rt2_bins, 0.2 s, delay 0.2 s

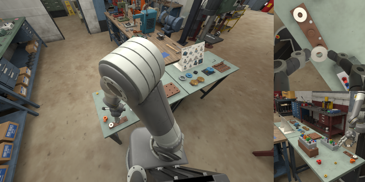R 318 270 123, 4 0 -100, 99 -16 4, 35, tips 0 -31 176, 30 106 171, 0 28 178, -30 106 170. Base. Camera 13 150 867, 59 -6 -81, -9 -100 0

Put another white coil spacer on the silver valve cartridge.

0 150 95 133 128 128 127 222 128 129 128 128 128 128 128 127 127 128 127 128 128 128 128
